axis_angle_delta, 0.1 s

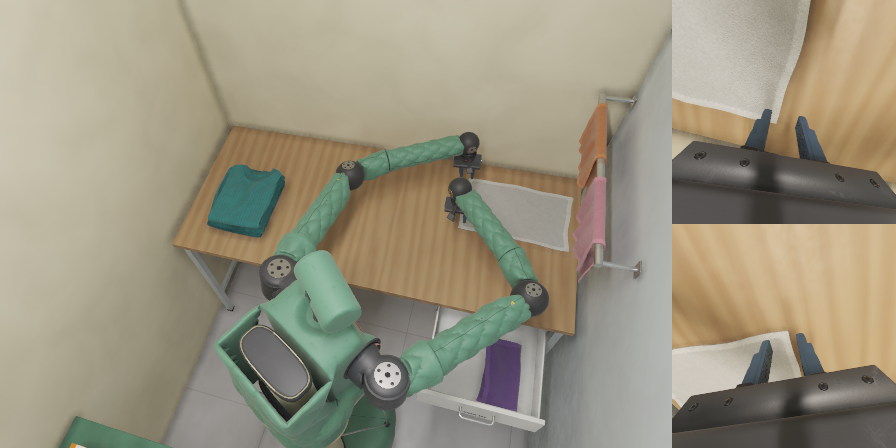R 837 57 922, 4 -8 -100, -49 87 -9, 34. L 1040 177 922, 5 -8 -100, -50 86 -9, 35. Base. Camera -186 -517 2698, 31 44 -84, 72 -69 -10

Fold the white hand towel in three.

right position: 0.3 0.1 -0.3; rotation: -0.93 0.35 0.07 0.1
left position: 0.3 0.0 -0.3; rotation: 0.94 0.30 -0.16 0.1
base: 0.0 0.0 0.0
